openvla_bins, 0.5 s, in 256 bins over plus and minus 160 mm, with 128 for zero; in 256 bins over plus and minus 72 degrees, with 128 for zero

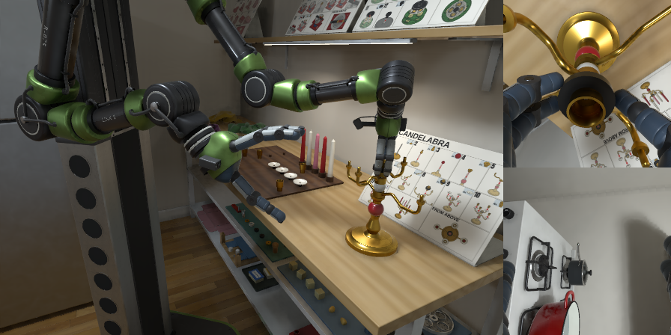R 52 13 508, 90 28 -34, 13 -91 -40, 126, tips 0 -75 146, 12 74 147, -12 74 147. L 348 -2 847, 1 94 34, 34 -32 88, 43, tips 0 31 146, 12 -29 147, -12 -30 146. Base. Camera 535, 0 -93 -36

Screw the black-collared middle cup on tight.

128 128 128 128 128 128 255 128 128 128 128 128 128 128 128 128 128 128 127 128 224 164 51 128 118 127 128 135 127 128 135 126 128 128 128
